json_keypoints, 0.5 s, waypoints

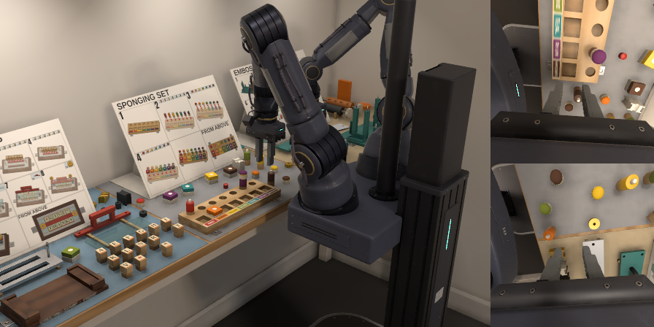R 323 -112 112, -1 0 -100, 100 -5 -1, 32. L 308 114 113, 0 0 -100, 100 0 0, 30. Base. Camera -778 1435 840, 61 -69 -40, -75 -66 1
{"right": {"points": [324.2, -112.6, 232.0, 297.4, -111.2, 112.2, 349.4, -113.6, 111.9]}, "left": {"points": [308.2, 113.8, 232.9, 332.7, 114.3, 112.9, 283.2, 114.2, 113.0]}, "base": [0.0, 0.0, 0.000]}

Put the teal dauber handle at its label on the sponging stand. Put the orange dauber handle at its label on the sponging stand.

{"right": {"points": [305.7, -297.5, 221.2, 279.4, -295.8, 101.3, 331.3, -300.0, 101.1]}, "left": {"points": [279.8, -73.3, 217.6, 304.4, -73.6, 97.5, 254.9, -73.7, 97.6]}, "base": [0.0, 0.1, 0.000]}
